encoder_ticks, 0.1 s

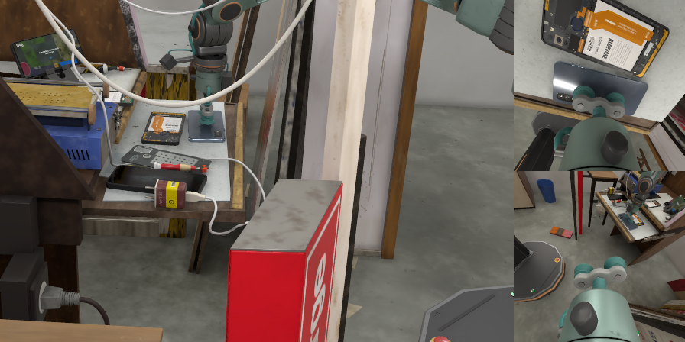R joints 124 23 37 90 -20 -51 71, 557 -32 243, -21 79 -57, 78 49 39, 40. L joints 105 4 -51 68 -56 -27 -114, 606 475 27, 3 1 -100, 78 -63 2, 40. Torso joints 523. Camera -624 1552 671, 64 -64 -42, -69 -72 5
3462,2314,2469,3068,1825,1472,2851,40,3241,2096,1467,2816,1411,1744,747,40,523

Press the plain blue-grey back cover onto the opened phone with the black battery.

3461,2314,2469,3069,1825,1473,2850,40,3298,2020,1415,2965,1429,1851,687,40,523
